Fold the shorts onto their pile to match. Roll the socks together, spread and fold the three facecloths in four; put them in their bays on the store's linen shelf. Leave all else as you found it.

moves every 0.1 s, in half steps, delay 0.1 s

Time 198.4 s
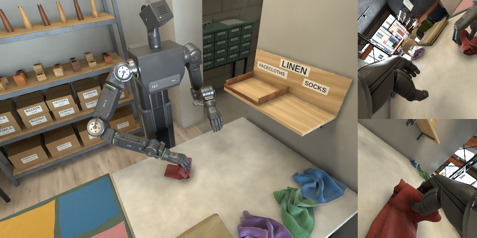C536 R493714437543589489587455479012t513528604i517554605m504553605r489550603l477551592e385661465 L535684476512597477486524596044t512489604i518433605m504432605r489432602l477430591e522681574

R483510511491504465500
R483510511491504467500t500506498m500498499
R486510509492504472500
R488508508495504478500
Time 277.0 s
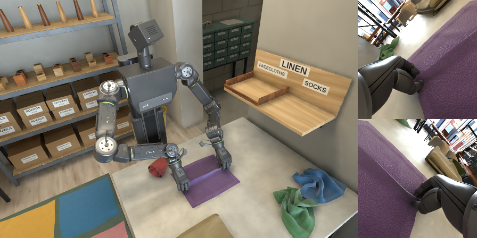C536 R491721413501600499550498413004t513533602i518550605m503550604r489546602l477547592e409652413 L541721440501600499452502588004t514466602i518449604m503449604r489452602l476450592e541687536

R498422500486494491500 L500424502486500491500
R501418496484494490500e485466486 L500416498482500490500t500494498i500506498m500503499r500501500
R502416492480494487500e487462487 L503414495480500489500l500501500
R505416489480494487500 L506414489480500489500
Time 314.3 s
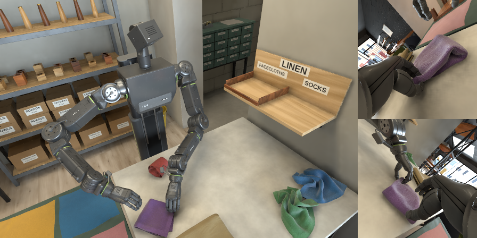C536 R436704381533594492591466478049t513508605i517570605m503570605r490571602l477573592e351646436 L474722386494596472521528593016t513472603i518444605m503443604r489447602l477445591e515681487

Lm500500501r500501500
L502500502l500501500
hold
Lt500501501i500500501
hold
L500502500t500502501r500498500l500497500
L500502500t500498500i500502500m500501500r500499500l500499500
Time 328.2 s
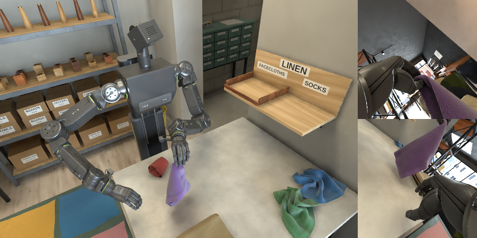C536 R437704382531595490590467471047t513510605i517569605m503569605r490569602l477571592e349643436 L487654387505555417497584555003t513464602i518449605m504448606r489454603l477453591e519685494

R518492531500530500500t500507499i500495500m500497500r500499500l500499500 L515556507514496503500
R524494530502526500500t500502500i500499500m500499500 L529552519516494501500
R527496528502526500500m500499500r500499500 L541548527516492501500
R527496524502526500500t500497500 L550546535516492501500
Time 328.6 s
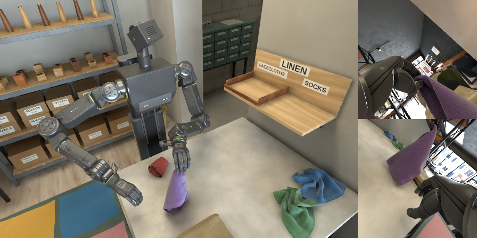C536 R439703387527595485584469455040t513514605i517566605m503567605r490568602l477570592e348640437 L489664388507562422495579561003t513465602i518449605m504448606r489454603l477453591e520687498

R528496522500526502500t500499500r500499500l500499500 L555544541516492501500
R530496523500526502500e511544506 L557542541516492501500
R530498523500528502500t500501500r500499500e516546503 L555542541516492501500
R534500524500526502500i500499500m500499500 L553540538516490503500
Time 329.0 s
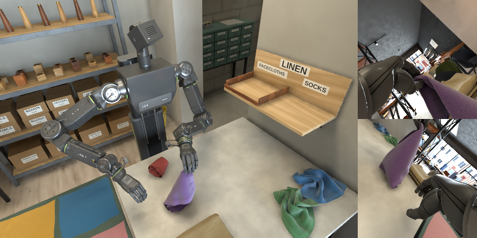C536 R443703391524596483577470443042t513512605i517567605m503567605r490568602l477569592e349647439 L498672394509568428491573568003t513465602i518450605m504448605r489454603l477453591e525689504

R538502525500526502500i501500500r500498500l500499500 L551540538516488503500
R540504525500524502500t500505500i500497500m500498500 L547540537518486504500i499506498
R543508526502526500500t500501500i500499500m500499500 L547540539518486504500e518502531
R547512529502524500500t500505500i500497500m500498500 L549540539518486504500e520502531
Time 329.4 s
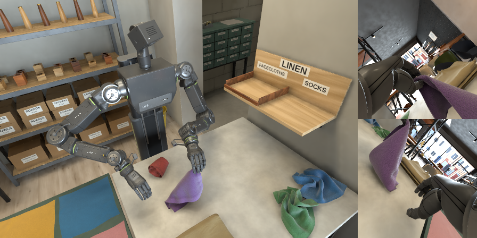C536 R448703393521596480569471434040t513514605i518566605m503566605r490566602l477568592e352654439 L505678399512574434486567573003t513465602i518450605m504448605r489454603l477453591e527690508

R549514527502524500500t500499500i500499500m500499500l500499500 L547536539516486503500e520500531
R543512526500520502500 L542530534514488503500
R535508520500516502500 L531522527512490503500
R522504513 L518512518
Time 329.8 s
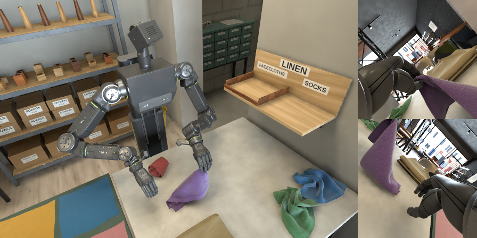C536 R456705397518596478560472425036t513515605i518564605m503564605r490566602l477567592e360666440 L513685405515580442479560577003t512465602i518450605m504448605r489454603l477453591e530690514

hold
R503500503500502500500
hold
Lr500501500
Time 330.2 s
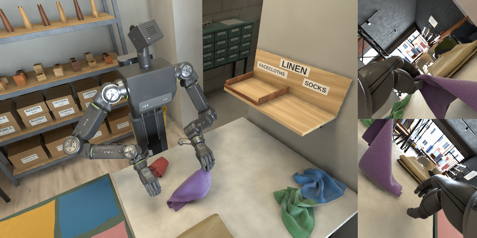C536 R458706399516596477557472423037t512514605i518564605m503564605r490566602l477567592e363670441 L515686407516582445477557579003t512465602i518450605m504448605r489454603l477453591e531690515

hold
hold
hold
hold
hold
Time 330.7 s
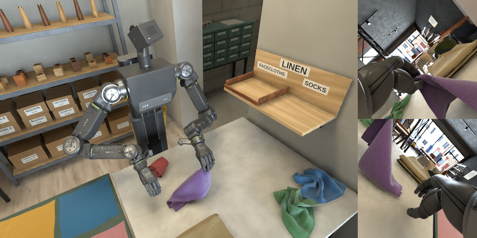C536 R458706399516596478557472423037t512514605i518564605m503564605r490566602l477567592e363670441 L515686407516582445477557579003t512465602i518450605m504448605r489454603l477453591e531690515

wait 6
R500494502501504494500t500499500i500501500m500501500 L498492498496498499500
R500490502503508486500t500498500i500502500m500502500r500501500l500501500 L493482492495498497500
R497486503505514479500 L489472485491498496500
R497484503506518473500t500498500i500502500m500502500r500502500l500502500 L486464481489498495500
R497482503506522471500 L484458478487496495500
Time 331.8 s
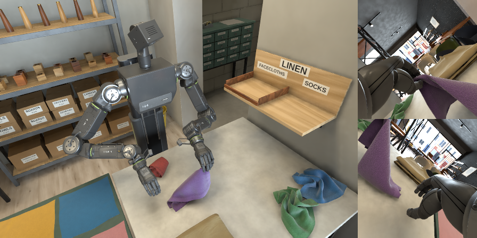C536 R458704399524595478549469419041t512513605i518566605m503566605r490567602l477568592e362670443 L514683405518579442477561576003t512465602i518450605m504448605r489454603l477453591e529690513

R499480504507522469500t500498500i500502500m500501500l500502500 L482456478485496495500
R499480504507524469500i500501500m500501500 L484456478485496495500
R500480502505524468500t500498500i500501500m500502500r500502500l500502500 L484456478484496497500e494492470
R500482502505524468500i500501500 L486456481484496497500e497488469
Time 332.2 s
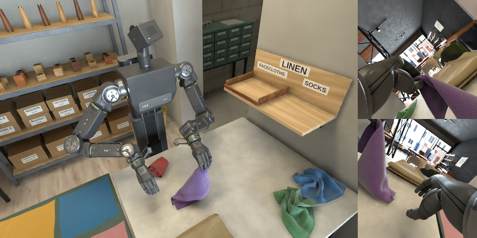C536 R458702399535591479535466413044t512511605i518568605m503567605r490568602l477570592e361672446 L511677401521575437477566571003t512465602i518450605m504448605r489454603l477453591e527690509

R499484504505522466500t500498500i500502500m500502500 L488454481485496495500
R499484504507522467500 L488456481485496495500
R499486506507522467500t500498500i500502500r500502500l500501500 L490454481485498495500
R499486504507522469500m500501500 L490456481485498495500
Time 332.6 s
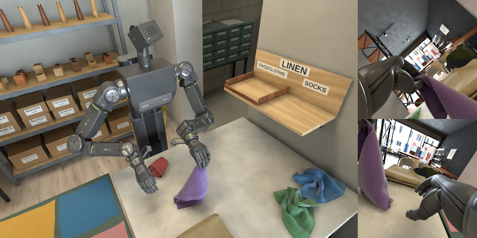C536 R459699399549584477517465408047t512509605i518569605m503569605r490569602l477571592e360676452 L509670397524569432477573565003t512465602i518450605m504448605r489454603l477453591e526689505

R501488504507524469500i500502500m500502500r500502500l500502500 L494456482485496495500
R503488505507524469500t501499500i500501500 L494454482485496495500
R503488507507524469500t501498500i500502500m500502500r500502500l500502500e521534545 L496454483485494495500
R505490507505522468500e523534546 L498454483485494495500t502493498
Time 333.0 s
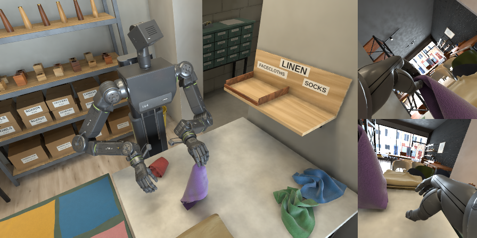C536 R459697399560576473499467406050t513508605i518571605m503571605r490571602l476574592e362681459 L508663394528562427479578559003t512465602i518450605m504448605r489454603l477453591e523688501

R508490508505522468500t500498500i500502500m500502500r500502500l501501500e529534547 L498454483487494495500
R512490509505522468500 L497454485487494495500
R516490510507524469500t500498500i500502500m500502500r500502500l500502499 L497454485487494495500
R520492511507524467500 L497454485485492495500i500507498
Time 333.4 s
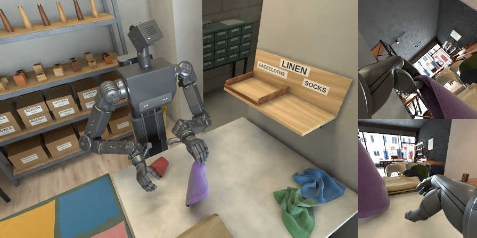C536 R461695400569564467480473406055t513506605i518573605m503573605r490574602l477575592e368688469 L508654390532555423479583551003t512464602i518450605m504448606r489454603l477453591e520686495

R522492511507524467500t500498500i500502500m500502500r500502500l500502499 L499454485485492495500m500505498
R526492514507522467500t500498500 L499454485485492493500e492484472
R528492514507522469500t500498500i500502500m500502500r500502500l500502500 L499454485487494493500i499507498
R531494515507522469500t500498500 L499452485487494493500l500501500
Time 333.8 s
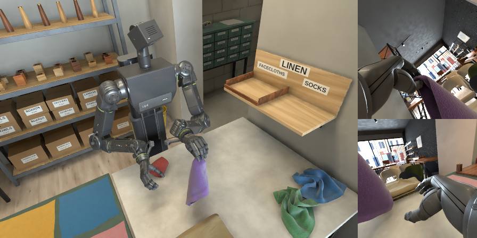C536 R465693401575552460464482408059t513504605i518575605m503575605r490576602l477577591e378694478 L508647387538548421480588544003t512465602i518450605m503448606r489454603l477453591e518683491

R531494515507522469500t500498500i500502500m500502500r500502500e570526552 L499454485487494495500m500505498
R533494516507522469500l500501500e565520541 L501452488487492495500
R533494516507522469500t500498500e556514527 L501454488487492495500r500501499e502476472
R530496515506520473500e544510516 L500460490489494495500e507476477
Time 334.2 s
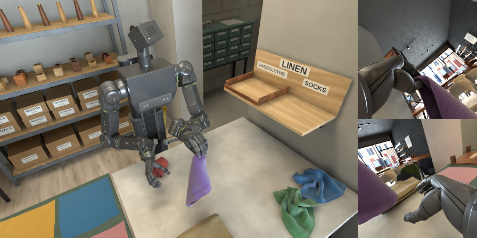C536 R470692403578542454452492412062t513502605i518577605m503577605r490577602l477579590e386697485 L508641385541542419481591538003t512465603i518450605m503448606r489454603l477454591e517681488

R524496511505516479500e531506507 L500468492491496496500t502492497
R517498508e518504502
hold
hold
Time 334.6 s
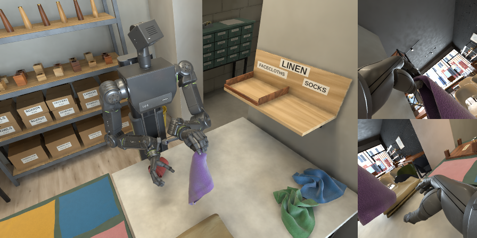C536 R473692404578535448444500417063t513501605i518577605m503577605r490578602l477579590e392699487 L508636383544538419482593533003t512465602i518450605m503448606r489455602l477454591e518678484

hold
hold
hold
hold
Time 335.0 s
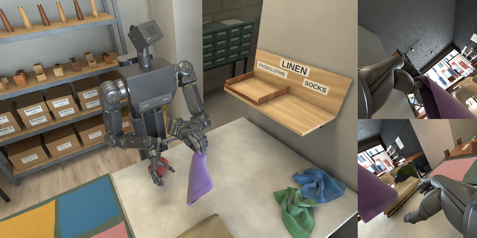C536 R474692404578535448445500417063t513501605i518577605m503577605r490578602l477579590e392699487 L508636383544537418482593533003t512465602i518450605m503448606r489455602l477454591e518678484

hold
hold
hold
hold
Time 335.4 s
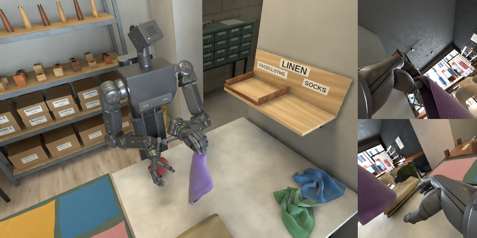C536 R474692404578535448445500417063t513501605i518577605m503577605r490578602l477579590e392699487 L508636383544537418482593533003t512465602i518450605m503448606r489455602l477454591e518678484

hold
hold
hold
hold
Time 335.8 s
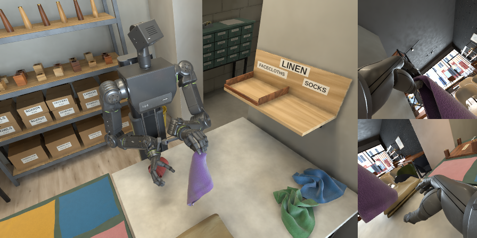C536 R474692404578535448445500417063t513501605i518577605m503577605r490578602l477579590e392699487 L508636383544537418482593533003t512465602i518450605m503448606r489455602l477454591e518678484

hold
hold
hold
hold
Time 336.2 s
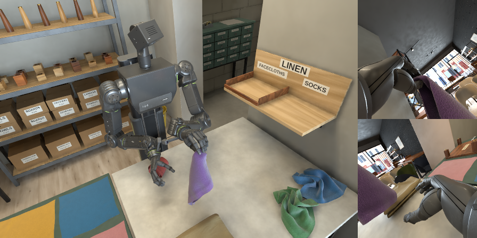C536 R474692404578535448445500417063t513501605i518577605m503577605r490578602l477579590e392699487 L508636383544537418482593533003t512465602i518450605m503448606r489455602l477454591e518678484

hold
R488498499497494503500 L500502502500498500500
R476498497494488509500t500501500i500499500r500499500l500499500 L501506504502496500500e507494495
R461498491493478515500t500504500i500498500m500499500 L499512504503492503500e510492494
